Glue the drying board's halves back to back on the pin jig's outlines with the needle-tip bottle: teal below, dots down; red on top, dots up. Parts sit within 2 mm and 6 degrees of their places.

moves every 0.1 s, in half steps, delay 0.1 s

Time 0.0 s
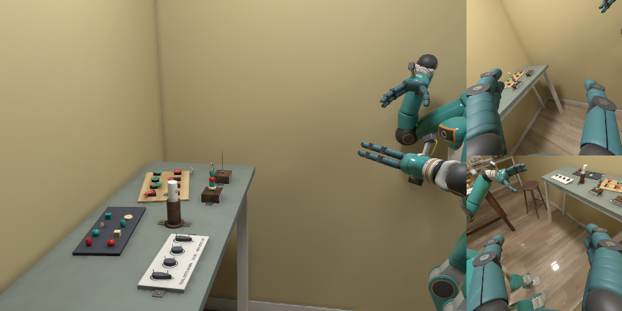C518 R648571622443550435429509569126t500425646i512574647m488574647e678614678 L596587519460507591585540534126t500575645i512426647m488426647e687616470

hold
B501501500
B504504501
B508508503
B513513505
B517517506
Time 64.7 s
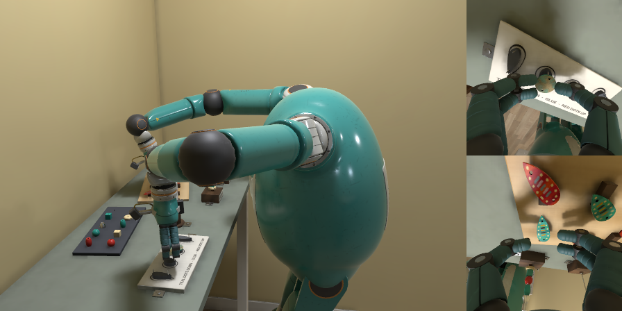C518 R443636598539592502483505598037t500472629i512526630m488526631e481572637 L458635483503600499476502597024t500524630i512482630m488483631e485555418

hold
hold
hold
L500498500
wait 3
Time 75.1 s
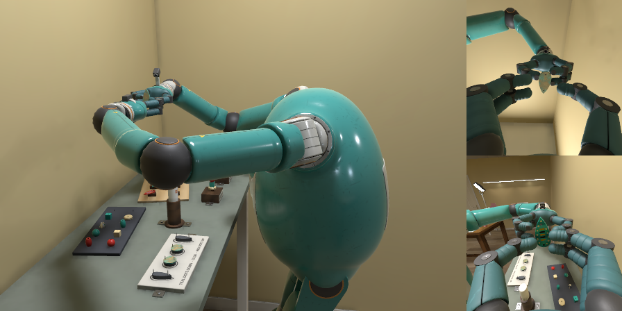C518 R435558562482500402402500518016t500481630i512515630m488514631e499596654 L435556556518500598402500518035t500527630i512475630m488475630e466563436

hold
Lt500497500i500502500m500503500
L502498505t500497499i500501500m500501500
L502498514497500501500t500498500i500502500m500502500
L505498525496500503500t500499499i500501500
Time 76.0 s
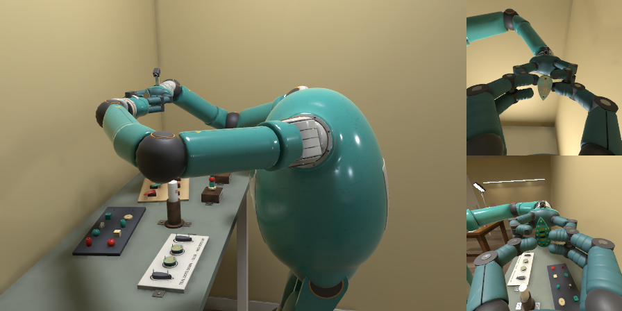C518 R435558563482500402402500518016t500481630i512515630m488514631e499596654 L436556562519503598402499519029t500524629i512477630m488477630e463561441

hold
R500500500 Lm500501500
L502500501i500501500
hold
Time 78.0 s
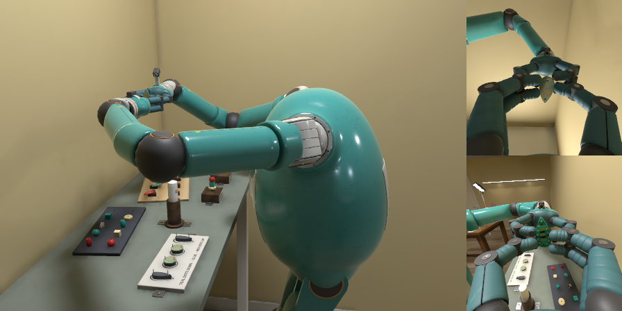C518 R435558563482500402402500518016t500482630i512515630m488514631e499596654 L437556562519503598402499519017t500522630i512489631m488486631e463561441

Lt500494498i500502498m500504499
hold
Lt500497499
Li500502499
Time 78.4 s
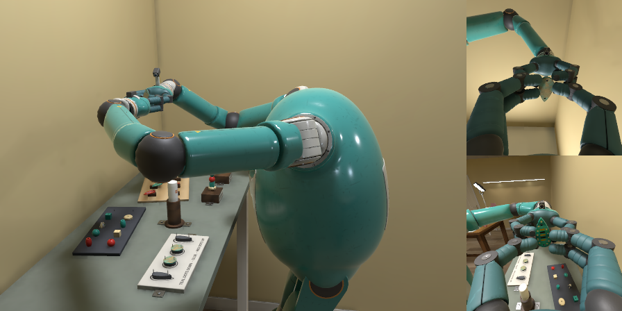C518 R435558563482500402402500518016t500482630i512515630m488514631e499596654 L437556562519503598402499519015t500520630i512489631m488487631e463561441

hold
hold
Rt500502499i500498500m500498499
Rt500500499i500499500m500500501
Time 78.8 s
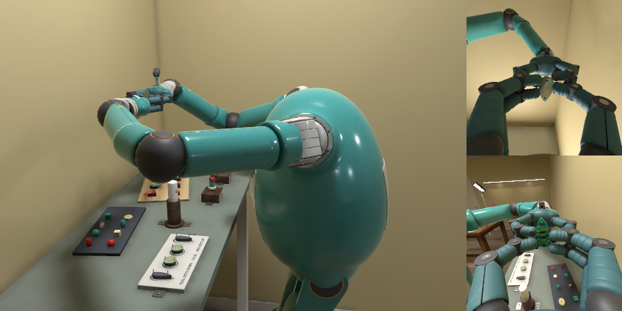C518 R435558563482500402402500518016t500482630i512515630m488514631e499596654 L437556562519503598402499519015t500520630i512489631m488487631e463561441

Rt500498500i500502500m500502500
Rt500497500i500503500m500503500
Rt500495501i500505500m500505500
Rt500494500i500506500m500508500
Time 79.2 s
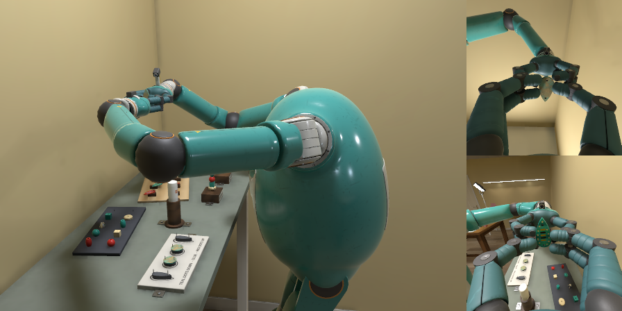C518 R435558563482500402402500518020t500480629i512517631m488516631e499596654 L437556562519503598402499519015t500520630i512489631m488487631e463561441

Ri500505500
Rt500498500m500504499
Rt500501500i500502500
Ri500502500
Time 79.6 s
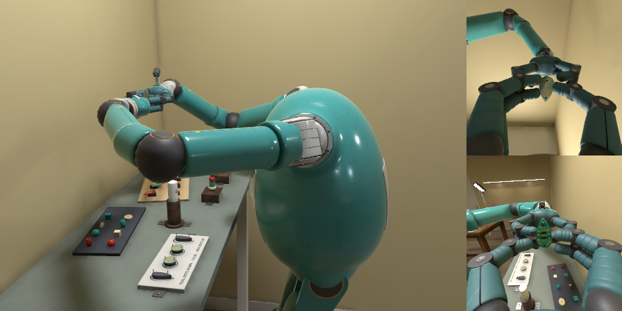C518 R435558563482500402402500518030t500476630i512522630m488523631e499596654 L437556562519503598402499519015t500520630i512489631m488487631e463561441

R502500505 L500500496
R503500515 L498500487
R506504532503500499500i500500501 L497504471496500503500
R507512551508500497500i500499500 L497512453493502510500
R504528561518502491500i500499500 L504528448486506522500
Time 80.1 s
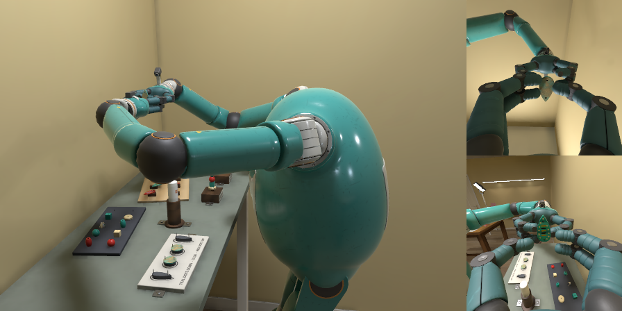C518 R436558568482502402402500518030t500476629i512524631m488523630e502596657 L436556558519505598402498519015t500520630i512489631m488487631e466560437

R501554564534504482500 L513544453478510534500
R496572559546504477500 L521556459472512542500
R494580555551504475500e512432529 L525562461468514544500
R493582553554506474500 L524564458467516546500
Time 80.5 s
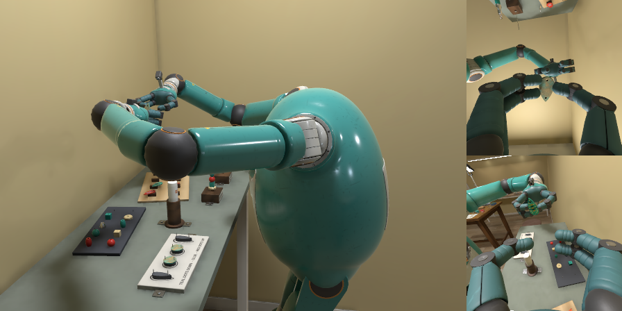C518 R436571581481530406403508522030t500476629i512523631m488523630e507585665 L439567548522527594407476528015t500520630i512489631m488487631e471555432

R492582554556510475500 L524564458467520546500
R491584552556510475500 L526566459467522542500
R491584552555512477500 L525564461467524542500e513474493
R492582550554514478500 L525564461466528539500e508476497
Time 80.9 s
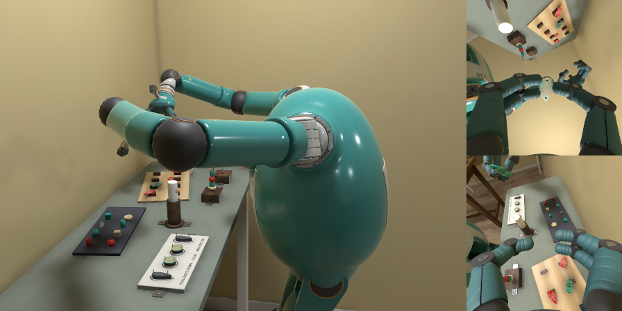C518 R435588592485564424406515531030t500476629i512523631m488523630e506576666 L444580540521552583421459546015t500520630i512489631m488487631e474552430

R492584550554514478500 L527564462465530536500e504482500
R492584550555514481500 L525564461466532534500
R493584548556516484500 L525564461467534533500
R491586547555516486500 L527566462466536530500
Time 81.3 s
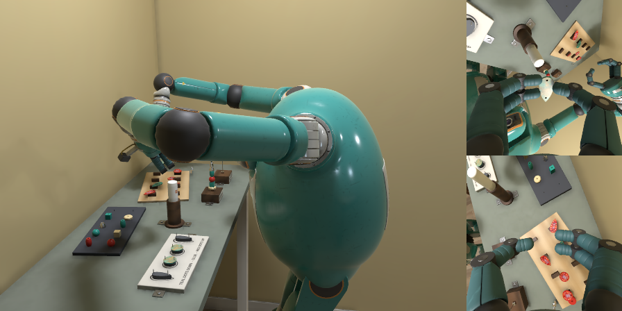C518 R433607604491590457413514547030t500476629i512523631m488523630e502571663 L450595531519576562447455572015t500520630i512489631m488487631e475548429

R491586547552516486500 L527566462466538527500
R494582537544514489500 L524566463466540523500
R495576522529508492500 L526566464465542520500
R499562511513504496500 L526566464466542518500
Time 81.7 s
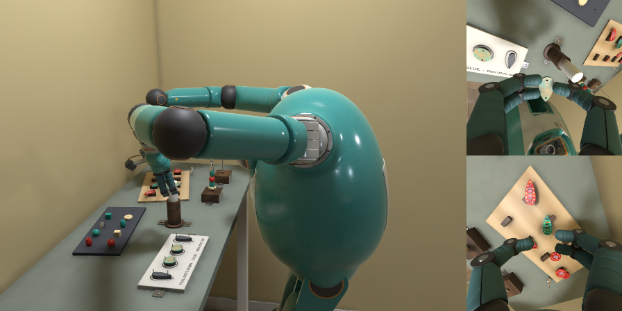C518 R432628615499600497420501560030t500476629i512523631m488523630e495572656 L455612520515593532483471594015t500520630i512489631m488487631e471548433

R500542504504502500500 L526568464466540518500e476504528
R500520500 L522568471472532515500e476508528
R500508500 L514568482482520509500e479518523
L507558490491510504500
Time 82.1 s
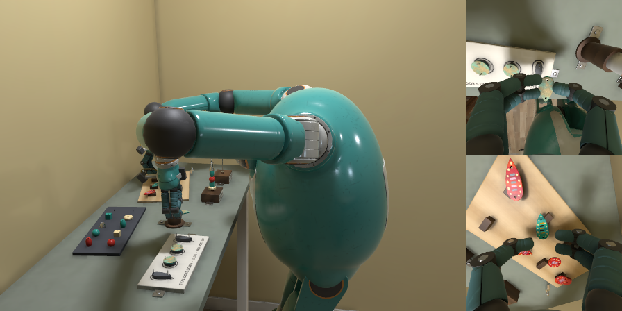C518 R432636617500600500421500561030t500476629i512523631m488523630e495575656 L460627513509599507512492599015t500520630i512489631m488487631e467550438

L502538496
L501522498
hold
hold
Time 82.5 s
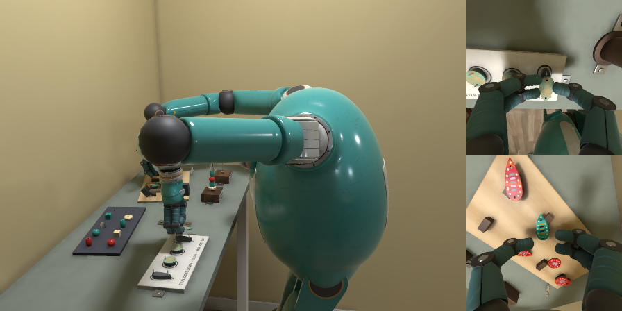C518 R432636616500600500421500561030t500476629i512523631m488523630e495575656 L461634512508600504514495599015t500520630i512489631m488487631e465553439

hold
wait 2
R503500499 L502498501
hold
hold
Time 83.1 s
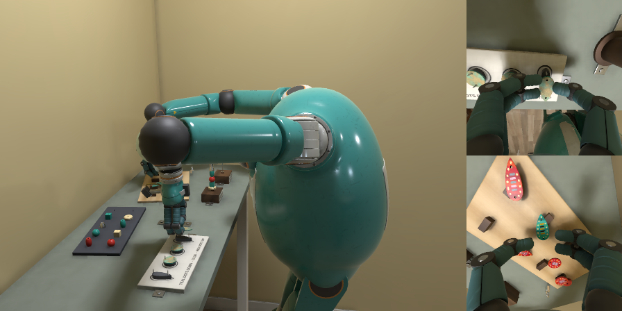C518 R432636616500600500421500561030t500476629i512523631m488523630e495575656 L461634512508600504514495599015t500520630i512489631m488487631e466553439

hold
L500504500500504500500
L498506499502506501500
L498508499504506500500
L498506499504506500500
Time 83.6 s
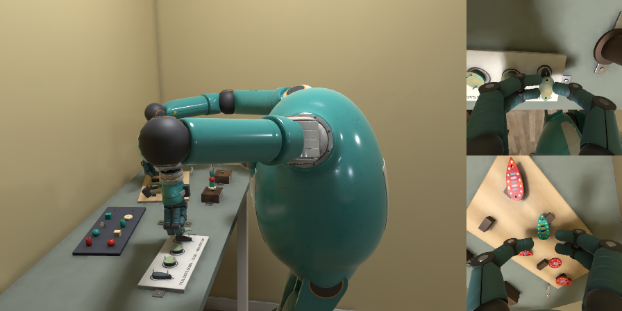C518 R432636616500600500421500561030t500476629i512523631m488523630e495575656 L461635512508600505517494598015t500520630i512489631m488487631e466554439

L499504502
L499502502
hold
hold
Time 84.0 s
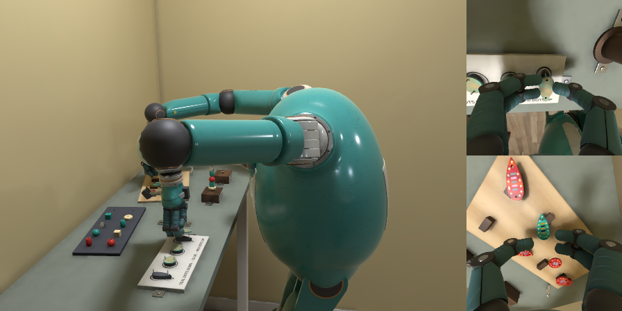C518 R432636616500600500421500561030t500476629i512523631m488523630e495575656 L460636512508599506519492598015t500520630i512489631m488487631e466554438

hold
L501502498502502501500
L498506499
L498508499502500501500
L500508500
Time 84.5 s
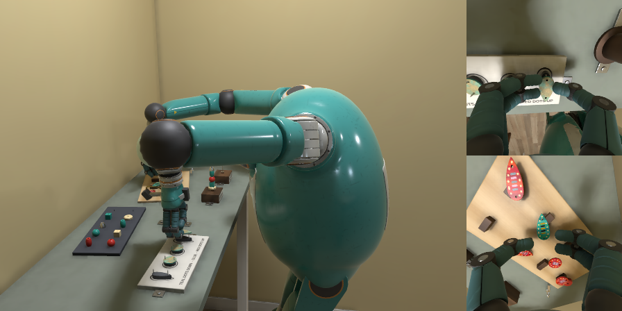C518 R432636616500600500421500561030t500476629i512523631m488523630e495575656 L460637512507599507520491598015t500520630i512489631m488487631e466555438

L500508500
L500510500
L500512500
L500512500
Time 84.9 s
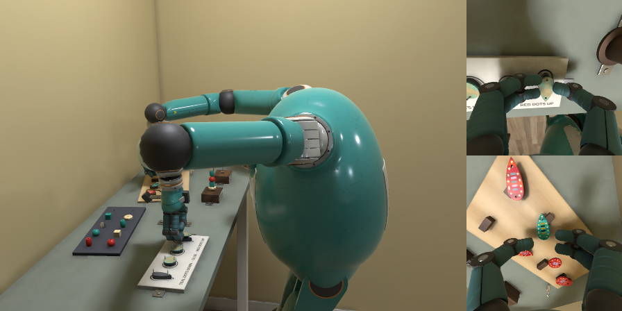C518 R432636616500600500421500561030t500476629i512523631m488523630e495575656 L460639512507599508520491598015t500520630i512489631m488487631e466556438

L500508500
hold
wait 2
R500506500
R498514499
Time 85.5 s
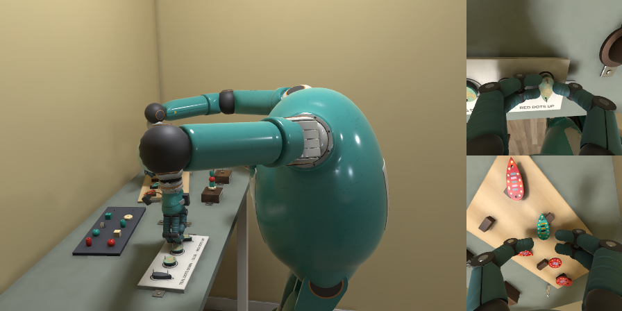C518 R432636616500600500421500561030t500476629i512523631m488523630e495575656 L460640512507599508520491598015t500520630i512489631m488487631e466557438

R498522499500498500500
R500524500
R500522500
R500516500
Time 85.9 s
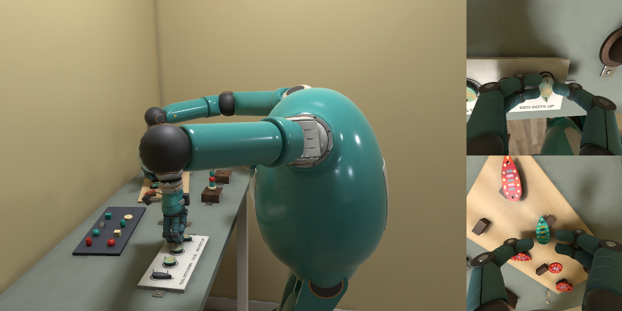C518 R432640616500600500420500561030t500476629i512523631m488523630e495577655 L460640512507599508520491598015t500520630i512489631m488487631e466557438

hold
R500502500
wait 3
R498498499
hold
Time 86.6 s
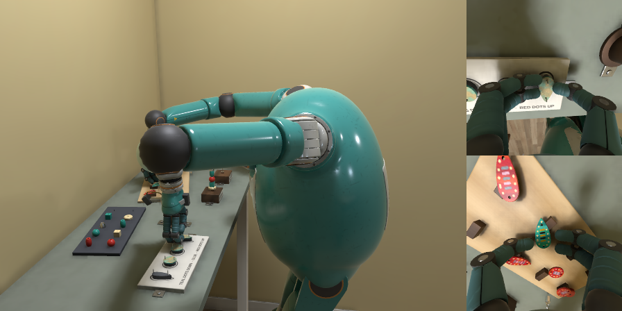C518 R432642616500600500421500561030t500476629i512523631m488523630e495578655 L460640512507599508520491598015t500521630i512489631m488487631e466557438

hold
hold
Rt500505500i500495500m500495500
hold
Ri500495500m500495500
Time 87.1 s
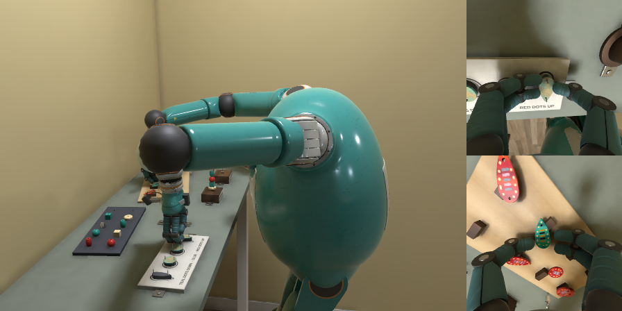C518 R432642616500600500421500561023t500480629i512520631m488520630e495578655 L460640512507599508520491598015t500521630i512489631m488487631e466557438

Rt500503500i500495500m500495500
Ri500495500m500495500
Rt500503500i500495500m500495500
Rt500499500i500499500m500498500
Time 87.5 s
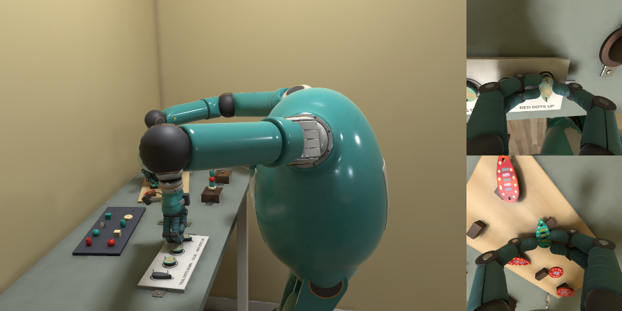C518 R432642616500600500421500561016t500482630i512515631m488515631e495578655 L460640512507599508520491598015t500521630i512489631m488487631e466557438

Rt500501498i500499499m500499499
Rt500503497i500498498m500498498
Rt500503498
Rt500504499i500497499m500497499
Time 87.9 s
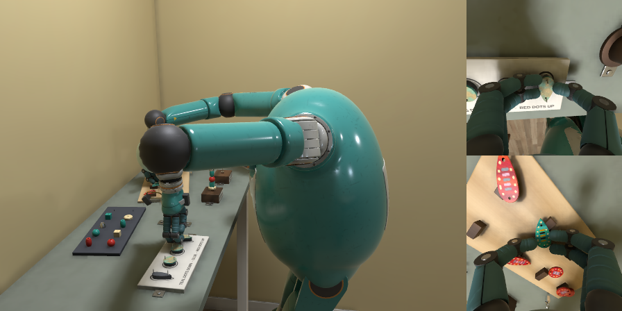C518 R432642616500600500421500561016t500482629i512515630m488515630e495578655 L460640512507599508520491598015t500521630i512489631m488487631e466557438

hold
hold
Lt500498499i500501500m500502499
Lt500501500i500501500m500501500
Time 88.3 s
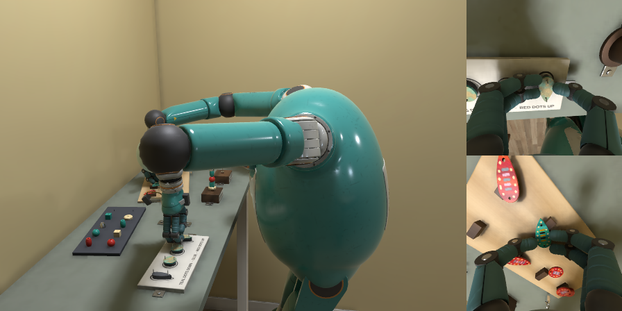C518 R432642616500600500421500561016t500482630i512515631m488515631e495578655 L460640512507599508520491598015t500521630i512489631m488487631e466557438

Lt500502500i500498500m500498500
Lt500503500i500497500m500497500
Lt500504500i500493500m500493500
Lt500504500i500489500m500491500
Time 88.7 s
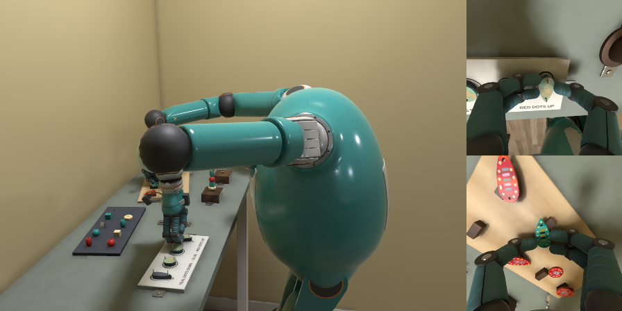C518 R432642616500600500421500561016t500482630i512515631m488515631e495578655 L460640512507599508520491598021t500524630i512486631m488484631e466557438

Lt500501500m500493500
hold
Lt500499500
hold
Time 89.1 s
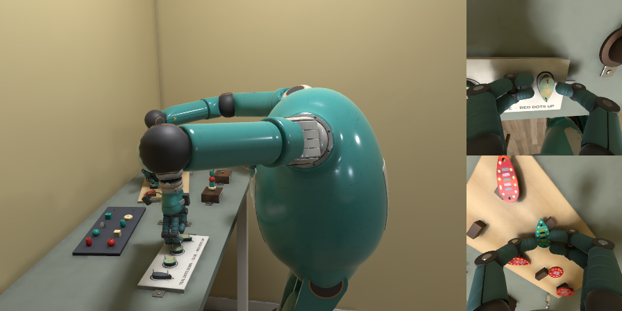C518 R432642616500600500421500561016t500482630i512515631m488515631e495578655 L460640512507599508520491598030t500525630i512477631m488478631e466557438

R500496500 L500496500t500499500
R500488500 L500486500
R501474498498498499500 L499466502503498499500
R502460496496498500500 L495446504506494497500
R502446488487496502500 L489432512513482493500
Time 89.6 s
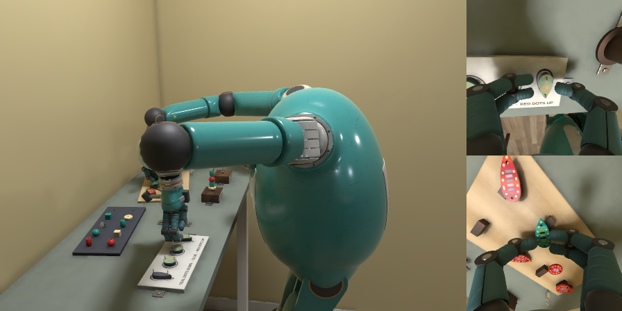C518 R432638616500600499420500560016t500482630i512515631m488515631e495575656 L460635512508599509519490598029t500524630i512477631m488477631e467554436

R502436479478494507500 L480428521523470485500
R504430471469490508500 L475426527532462481500
R506426463461488509500 L474428529535458480500e531482471
R506424458458488512500 L473428531534456477500
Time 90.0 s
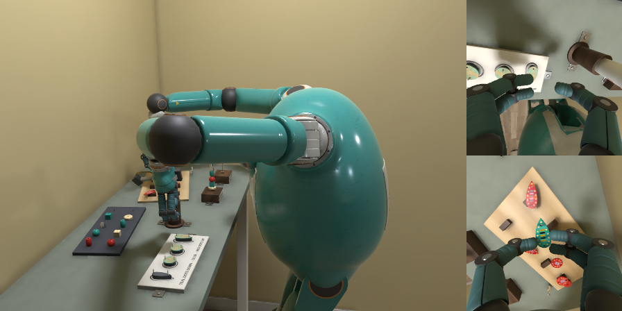C518 R432624610495598481417507555016t500482630i512515631m488515631e499572660 L456619517514594530494471595029t500524630i512477631m488477631e473549430

R506422458455488513500 L473428531533458475500
R505424455453486512500 L473430531534460470500
R503422454454486515500 L473428531534462468500
R505424455454488515500 L473430531534464466500
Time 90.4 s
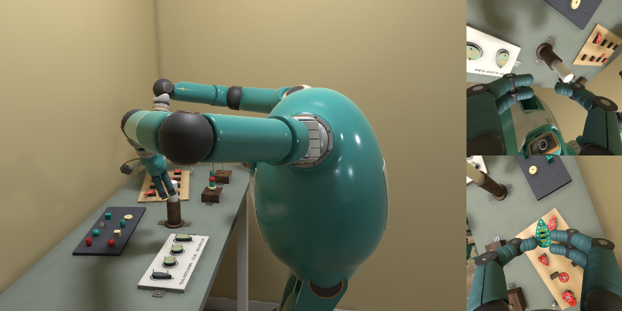C518 R433606600490585449411515543016t500482630i512515631m488515631e504573664 L450603525518580557458453578029t500524630i512477631m488477631e477549427

R507424456455490517500 L474430529532468465500
R506424454454490519500 L474430532534470461500
R506426454454490519500 L474430532533472458500
R504426453454492519500 L474432532532474456500
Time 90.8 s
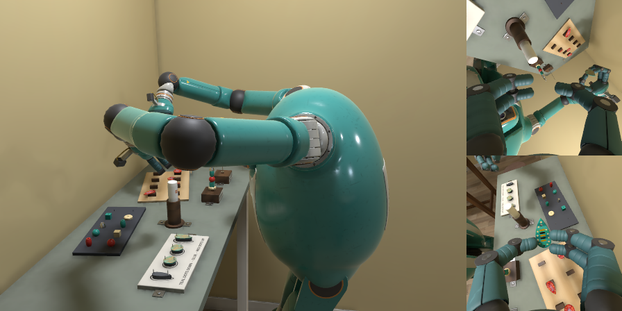C518 R434589589485562423406515530016t500482630i512515631m488515631e506579665 L445587532521558579429453552029t500524630i512477631m488477631e477551426

R504426453456494520500 L474430534532478456500
R504426453456494520500 L474432534533482454500e485514512
R506428454456494520500 L474432532531484453500
R503432454459496519500 L475432535531486453500
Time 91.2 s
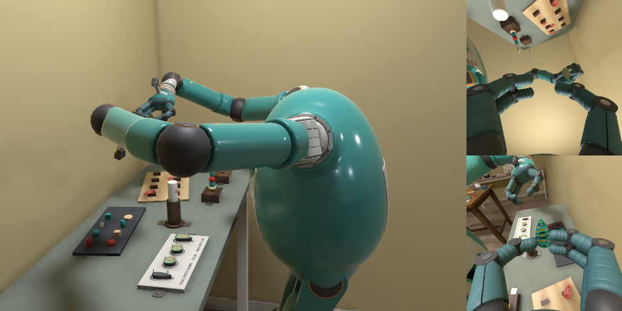C518 R435574580482535408403510523016t500482630i512515631m488515631e506585663 L440573539522533592411469533029t500524630i512477631m488477631e475554428

R502440456464498517500 L478434538531488453500
R501452455470498514500 L485446546527490460500
R498466456477498510500e482522475 L496466556517492475500
R497480462486498506500e483512480 L504484554509496487500
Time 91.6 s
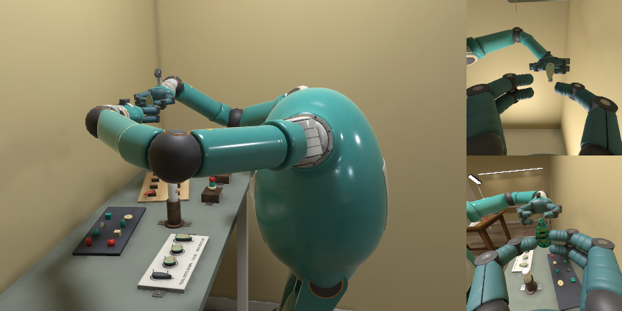C518 R435560569481507402402502519016t500482630i512515631m488515631e502594657 L435558547520505598402495520029t500524630i512477631m488477631e470558432

R497492471 L506492541
R498498483499500502500 L504498522
R500500491
hold
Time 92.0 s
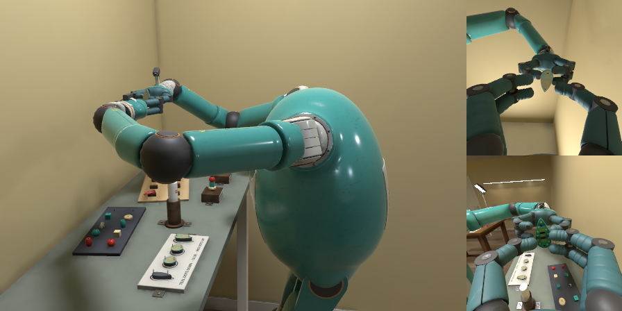C518 R435557563482500402402500518016t500482630i512515631m488515631e499595654 L436556557518500598402500518029t500524630i512477631m488477631e466560437

hold
L500500500
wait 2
R497502501
L499502502
R499500502
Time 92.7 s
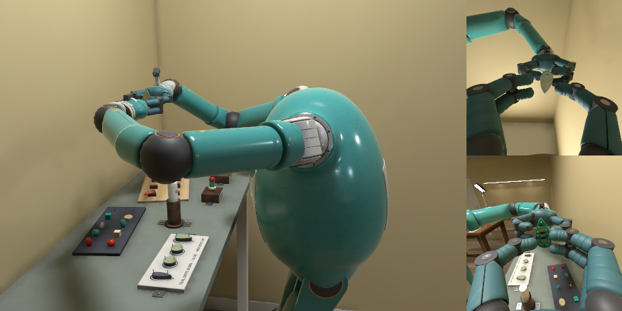C518 R434558563482500402402500518016t500482630i512515631m488515631e499596654 L436556556518500598402500518029t500524630i512477631m488477631e466560437

L498500499
hold
L500500500
L499500506497500501500
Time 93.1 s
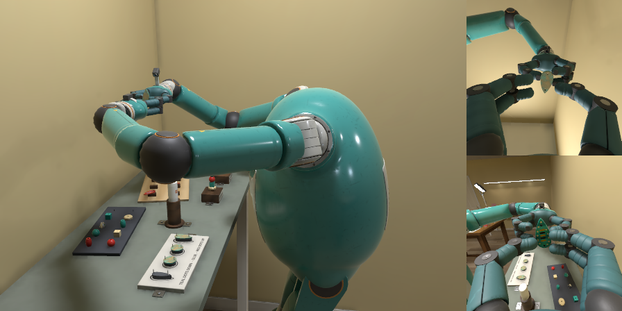C518 R434557563482500402402500518016t500482630i512515631m488515631e499595654 L436556556518500598402500518029t500524630i512477631m488477631e466560437

L500498513497502501500
R500500500 L500498522497502501500
L500500527496502500500
L502500522
